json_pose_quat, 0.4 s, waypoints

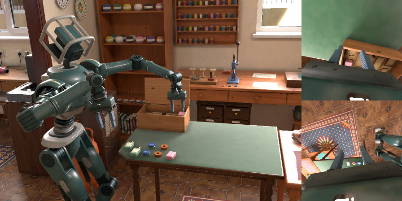R 377 -323 1132, 18 1 -98, -98 0 -18, 49. L 549 358 942, 4 0 -100, -100 2 -4, 54. Base. Camera 959 -1574 1740, -27 90 -35, 96 27 -5
{"right": {"position": [0.377, -0.323, 1.132], "rotation": [0.067, -0.706, 0.703, -0.060], "gripper": 0.049}, "left": {"position": [0.549, 0.358, 0.942], "rotation": [0.015, -0.701, 0.713, -0.015], "gripper": 0.054}, "base": [0.000, 0.000, 0.000]}

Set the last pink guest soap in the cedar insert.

{"left": {"position": [0.560, 0.197, 0.911], "rotation": [0.003, -0.674, 0.738, -0.004], "gripper": 0.058}}
